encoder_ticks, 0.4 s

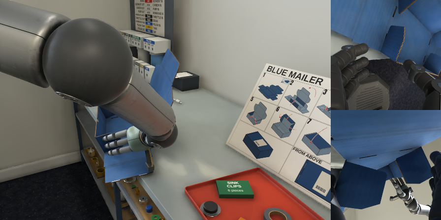R joints 76 47 -117 92 -10 32 -39, 507 -70 849, -2 86 -51, -100 -3 0, 126, tips 0 -88 137, 23 74 146, 0 78 144, -23 79 144. L joints 75 82 -105 127 -23 -10 -148, 469 233 901, 46 -50 -73, -10 -85 52, 55, tips 0 37 145, 23 -35 147, 0 -35 146, -23 -35 146. Torso joints 756. Base. Camera 254 -783 1265, 43 82 -39, 89 -46 0
2912,2583,720,3093,1936,2415,1606,126,0,-88,137,23,74,146,0,78,144,-23,79,144,2896,2979,856,3493,1785,1932,362,55,0,37,145,23,-35,147,0,-35,146,-23,-35,146,756,0,0,2048

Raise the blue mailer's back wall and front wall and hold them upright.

2913,2583,720,3093,1935,2416,1605,126,0,-83,140,23,83,141,0,83,141,-23,82,142,2965,2818,847,3439,1722,1889,374,54,0,37,145,23,-35,147,0,-35,147,-23,-35,147,756,0,0,2048
